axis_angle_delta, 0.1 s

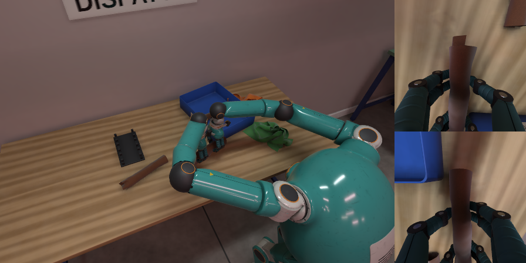R 510 170 72, 4 0 -100, -100 -6 -4, 22, tips 0 -20 145, 12 18 146, -12 21 147. L 503 271 69, 3 0 -100, 100 7 3, 25, tips 0 22 146, 12 -21 147, -12 -20 147. Base. Camera -80 675 977, 57 -39 -72, -56 -83 1

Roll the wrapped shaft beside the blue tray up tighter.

right position: -0.4 0.0 1.7; rotation: 0.13 -0.99 0.00 0.5; gripper: 0.8; thumb: 0.0 0.5 -0.1; index: 0.0 -0.3 -0.1; middle: 0.0 -0.6 -0.2
left position: -0.4 0.0 1.8; rotation: 0.13 -0.99 0.00 0.5; gripper: 1.0; thumb: 0.0 -0.6 -0.2; index: 0.0 0.4 -0.1; middle: 0.0 0.4 -0.1
